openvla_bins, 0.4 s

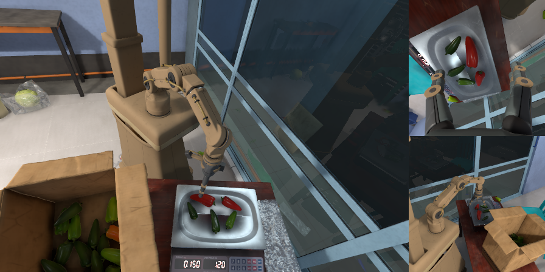R 8 154 658, -14 67 73, 30 -68 67, 106, tips 0 -63 123, 10 63 123, -10 63 123. Camera 825, 14 -67 -73

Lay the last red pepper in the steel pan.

128 125 127 128 128 128 254 128 128 128 128 128 128 128 128 128
